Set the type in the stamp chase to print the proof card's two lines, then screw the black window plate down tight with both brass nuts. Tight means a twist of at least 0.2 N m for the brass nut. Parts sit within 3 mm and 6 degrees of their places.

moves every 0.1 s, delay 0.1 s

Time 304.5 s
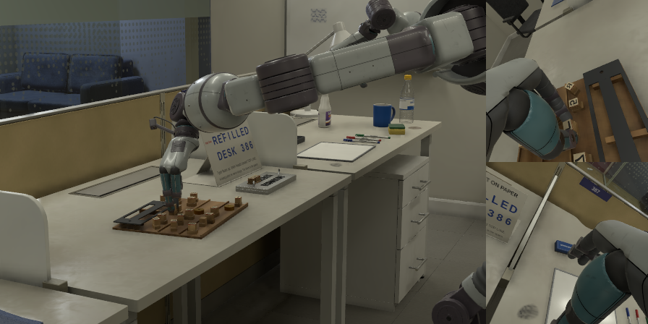C511 R580559894499600500419499559119t521486652i530630654m506630655e699557914 L455618731500600500513500599003t521458653i524425655m509445579e522536668

L519482536498514499500e495494509
L528490549497523499500e493498515
L532493557497531498500e493500517
L534496561497535497500e492500521
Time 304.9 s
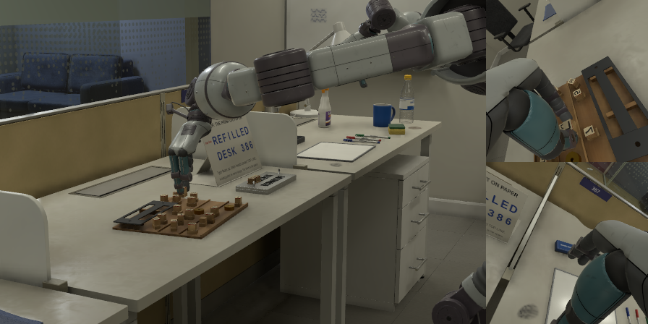C511 R581559894499600500419499559119t521486652i530630654m506630655e699557914 L464611746500600497536503593003t521458653i524425655m509445579e519535673

L535497562497535497500e492500522
L535498561497535497500e492501524
L535498560497535497500e492500526
L535498561497535496500e492499527
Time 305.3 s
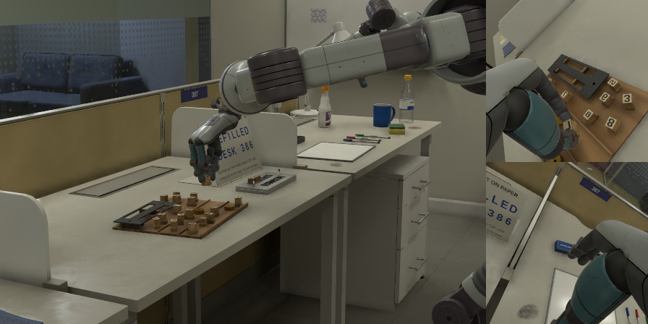C511 R581559894499600500419499559119t521486652i530630654m506630655e699557914 L478610770502600491577504564003t521458653i524425655m509445579e516535683

L535498561498535495500e492498529
L535498561498535494500e493498529
L534498560498535494500e493496530
L534498561498535494500e494497531
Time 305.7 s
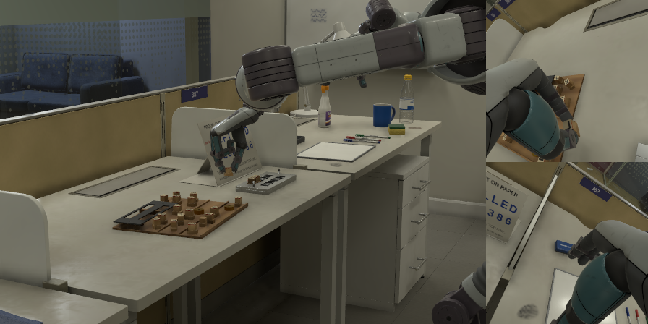C511 R581559894499600500419499559119t521486652i530630654m506630655e699557914 L492609795503599486598500520003t521458653i524425655m509445579e513534696

L534499560499535494500e495497531
L532501557499531493500
L529505551499526494500
L522511540500517496500
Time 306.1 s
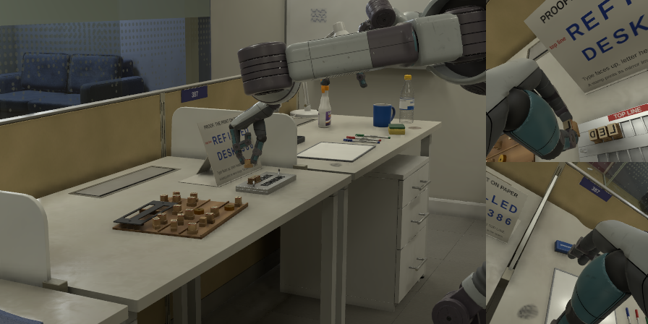C511 R581559894499600500419499559119t521486652i530630654m506630655e699557914 L506609818504598480596491474003t521458653i524425655m509445579e511534711

L516516528501509497500e501508522
L508517514501503498500e501507512
L502514505e501505504
L500508500
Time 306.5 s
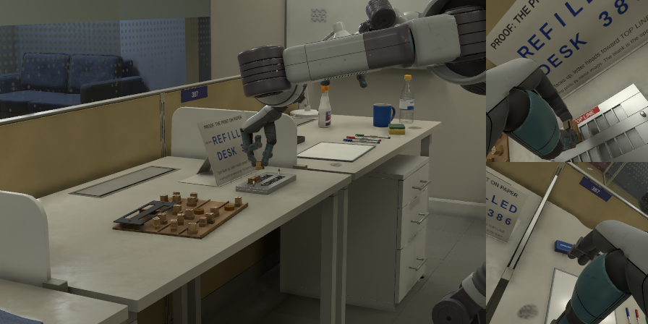C511 R581559894499600500419499559119t521486652i530630654m506630655e699557914 L511615828504598479592488462003t521458653i524425655m509445579e511537717

hold
hold
hold
L499501499501500502500
